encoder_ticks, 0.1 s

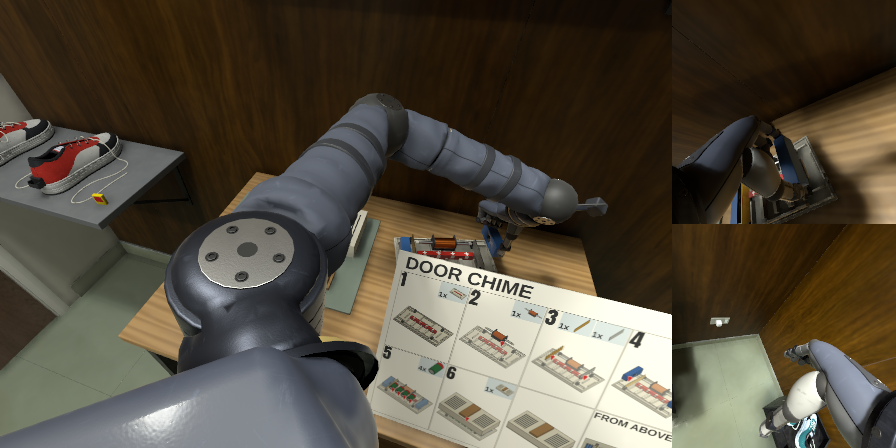R joints 93 38 -57 85 -117 97 -142, 631 -228 1202, 0 0 -100, 100 0 0, 96, tips 15 -12 123, 21 106 124, 4 106 125, -13 107 122, -28 104 102. L joints 85 50 -106 84 53 -82 112, 598 411 871, -1 0 -100, -37 -93 0, 51, tips 15 -2 125, 16 -93 127, 7 -44 63, -10 -42 56, -22 -41 51. Torso joints 697. Head 69 45. Camera 80 75 1411, 25 66 -71, 93 -36 0
3104,2483,1398,3017,715,3150,427,96,15,-12,123,21,106,124,4,106,125,-13,107,122,-28,104,102,3016,2621,843,3003,2645,1118,3318,51,15,-2,125,16,-93,127,7,-44,63,-10,-42,56,-22,-41,51,697,2832,2561

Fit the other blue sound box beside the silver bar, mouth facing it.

3104,2484,1399,3018,715,3151,427,96,15,-12,123,21,106,124,4,106,125,-13,107,122,-28,104,102,2993,2612,840,2988,2627,1154,3314,35,16,-23,124,16,-76,128,7,-45,63,-10,-42,56,-21,-41,51,697,2831,2560
